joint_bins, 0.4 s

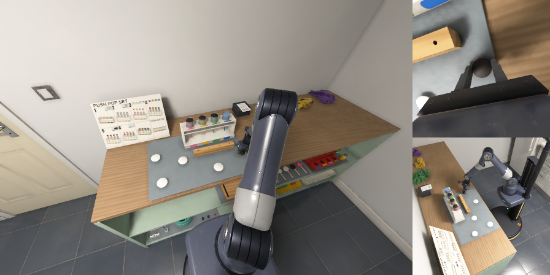R joints 33 52 88 18 29 -49, 507 -254 27, 26 0 -96, 1 -100 0, 45. Torso joints 576. Base. Head -17 46. Camera 19 129 744, 67 -20 -72, -28 -96 0

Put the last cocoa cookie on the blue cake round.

128 120 128 124 135 133 96 128 128 128 128 128 128
